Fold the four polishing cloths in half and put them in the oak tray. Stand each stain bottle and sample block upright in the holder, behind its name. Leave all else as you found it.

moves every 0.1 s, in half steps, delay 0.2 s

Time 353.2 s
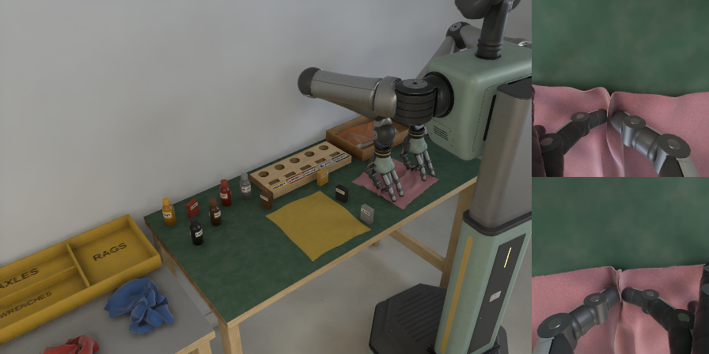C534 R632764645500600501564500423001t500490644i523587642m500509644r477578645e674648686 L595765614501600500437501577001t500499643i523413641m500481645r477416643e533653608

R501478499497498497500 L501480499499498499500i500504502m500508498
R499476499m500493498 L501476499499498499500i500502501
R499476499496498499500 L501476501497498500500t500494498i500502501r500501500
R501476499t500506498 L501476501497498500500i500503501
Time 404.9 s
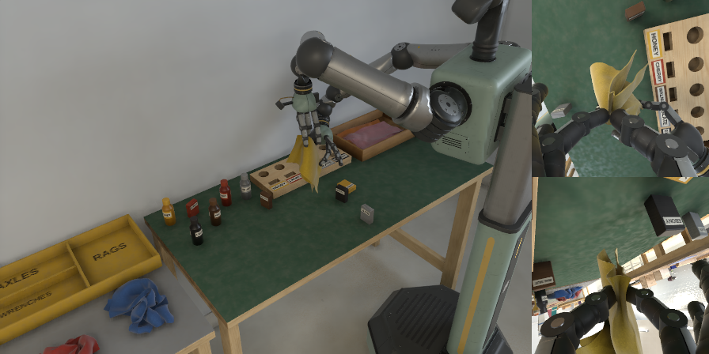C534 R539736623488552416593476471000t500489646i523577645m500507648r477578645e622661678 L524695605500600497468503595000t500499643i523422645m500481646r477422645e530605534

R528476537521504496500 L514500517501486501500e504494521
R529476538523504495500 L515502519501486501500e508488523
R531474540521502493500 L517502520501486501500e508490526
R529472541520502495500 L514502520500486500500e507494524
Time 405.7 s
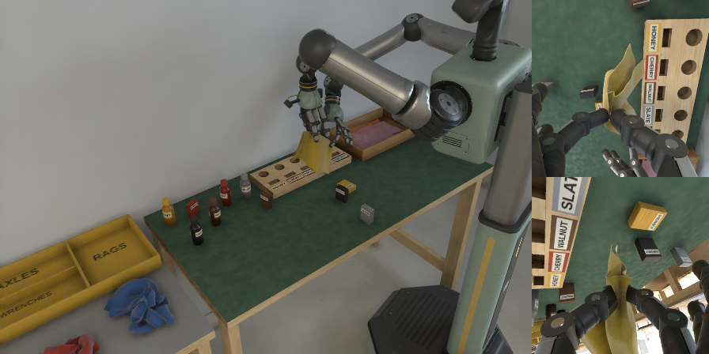C534 R551727640489577437589481460000t500489646i523577645m500507648r477578645e632638687 L529697613501600498449503586000t500499643i523422645m500481646r477422645e532602542

R531472543521502493500 L518506527501484501500
R531472543520502495500 L520506528501486501500
R529472541521502496500 L521506527500488500500
R531474543523504495500 L521508530500486500500
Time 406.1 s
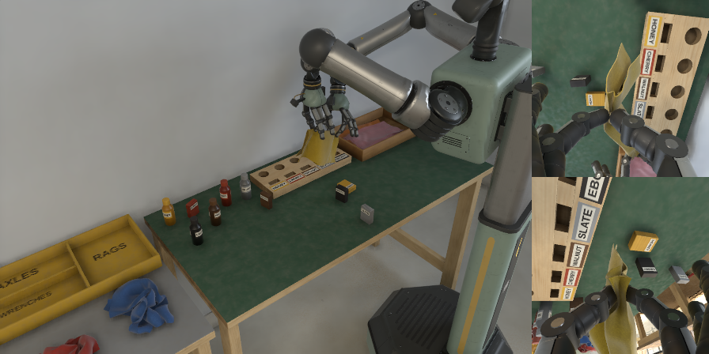C534 R557721650491587451588484455000t500489646i523577645m500507648r477578645e636627687 L533698619500600499439501579000t500499643i523422645m500481646r477422645e532604547

R531476543521504493500e507456487 L524508533503486500500
R531476543520502495500 L525510534503486500500
R531476543521502496500e513474496 L524512536501486501500
R531478546521502496500e511484500 L525512537501486501500
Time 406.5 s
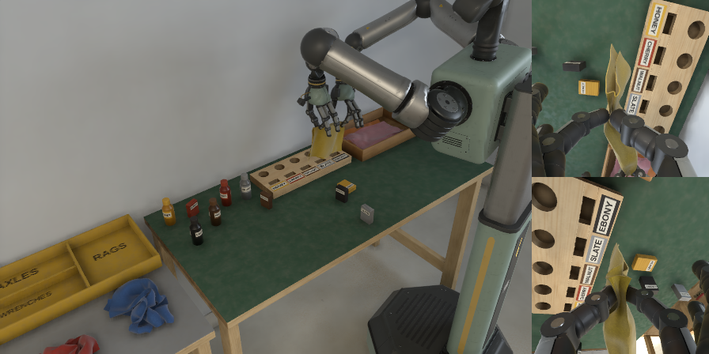C534 R563716660493594466586488450000t500489646i523577645m500507648r477578645e639617687 L538700626501600499432501573000t500499643i523422645m500481646r477422645e533605554

R533482546520502495500e510486499 L528514540500488500500
R532486544520502495500e508496503 L529514541500488500500
R532490544520502495500 L529516541501488501500
R532492547518504496500 L529516544503488500500
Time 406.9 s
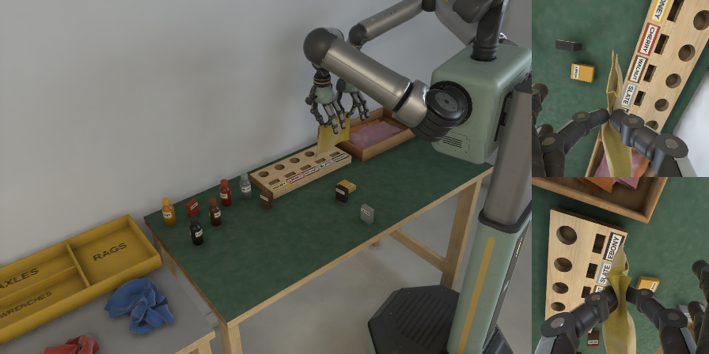C534 R570712670496598481585493448000t500489646i523577645m500507648r477578645e644612687 L543703635500600499425501566000t500499643i523422645m500481646r477422645e536608563

R531496546516502496500e511500506 L531518546503490500500
R531500543516502496500e511510511 L529518544501490501500
R529504541513502496500 L529518541501492501500
R527506536509502497500 L525516537
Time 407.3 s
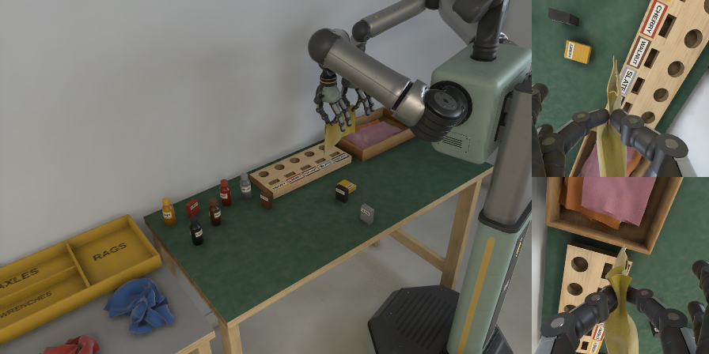C534 R577711681499600493584498446000t500489646i523577645m500507648r477578645e647611688 L549707645500600500419500559000t500499643i523422645m500481646r477422645e539612573

R522504529507500499500 L520512528501498499500
R517504520e508512509 L515510521500496500500
R510504513e504518510 L510506513
R508502509e500520508 L507504507
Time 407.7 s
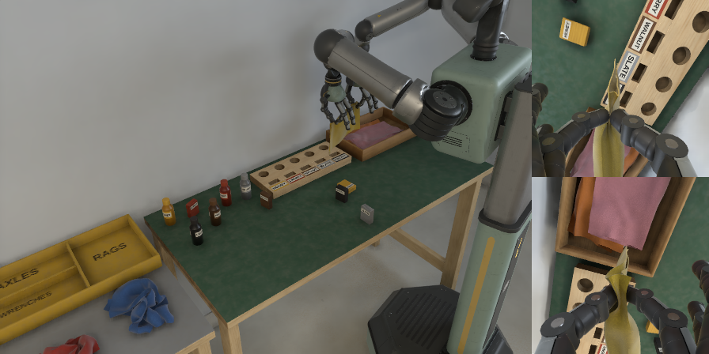C534 R582713689500600499583500445000t500489646i523577645m500507648r477578645e651612690 L554711653500600500417500556000t500499643i523422645m500481646r477422645e544615581

hold
hold
R499498496
hold
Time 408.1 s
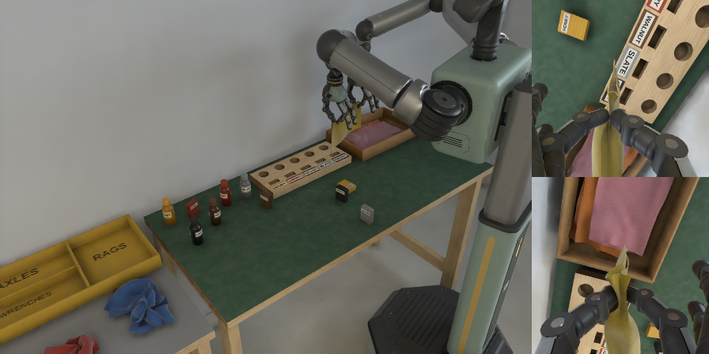C534 R583713691500600499583499445000t500489646i523577645m500507648r477578645e653614692 L556712655500600500417500555000t500499643i523422645m500481646r477422645e546616584

hold
hold
R501498496
R500498494
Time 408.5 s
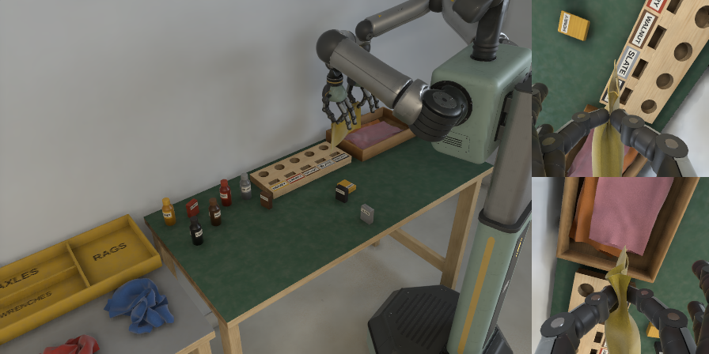C534 R583713691500600500583500445000t500490646i523577645m500507648r477578645e653614692 L555712655500600500417500555000t500499643i523422645m500481646r477422645e546616584

L499498496
hold
hold
hold
hold
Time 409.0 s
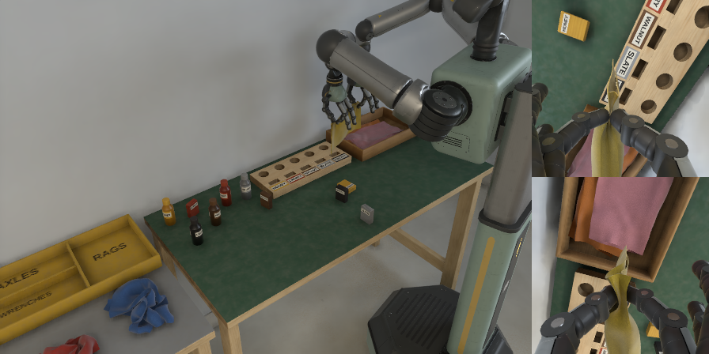C534 R583713691500600500583500445000t500490646i523577645m500507648r477578645e653614692 L555712655500600500417500555000t500499643i523422645m500481646r477422645e546616584

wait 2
B500500495
B500500482
B500500466
B500500451
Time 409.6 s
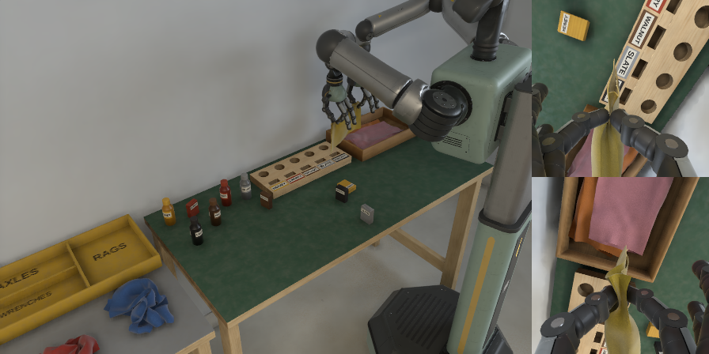C534 R584713691500600500583499444000t500490646i523577645m500507648r477578645e653614692 L556712655500600500417500556000t500499643i523422645m500481646r477422645e546616584

B500500441
B500500435
B500500433
B500500438
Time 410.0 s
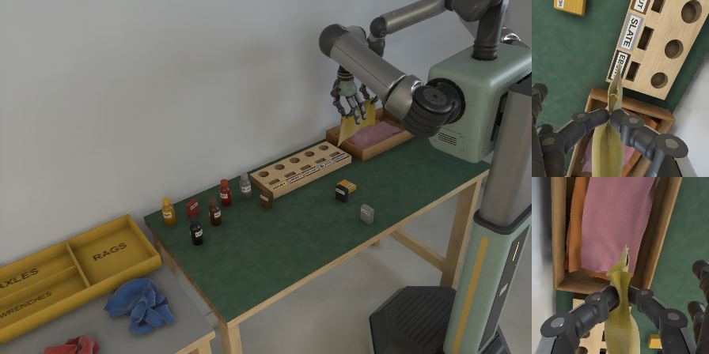C534 R602713700500600500575499434000t500490646i523577645m500507648r477578645e671614691 L569712668500600500425500566000t500499643i523422645m500481646r477422645e550616599

B500500446
B500500457
B500500472
hold
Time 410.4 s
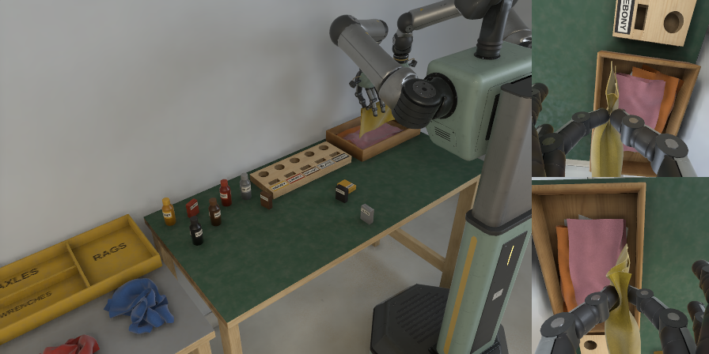C534 R629713708500600499561500421000t500490646i523577645m500507648r477578645e695614687 L591712683500600500439500579000t500499643i523422645m500481646r477422645e559616619

hold
B500500500
hold
L503498497
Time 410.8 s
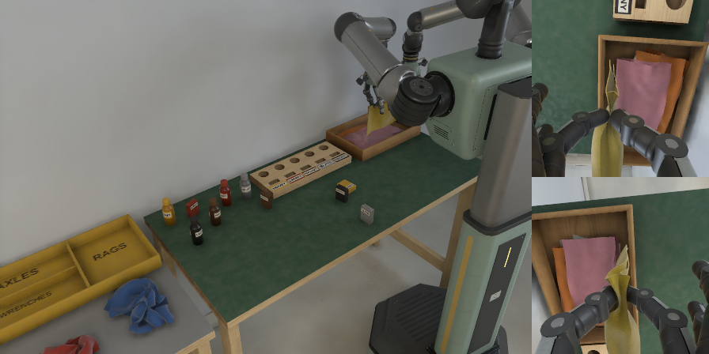C534 R637713709500600499557500418000t500490646i523577645m500507648r477578645e701614685 L597712686500600500443500582000t500499643i523422645m500481646r477422645e562616624

hold
hold
hold
hold
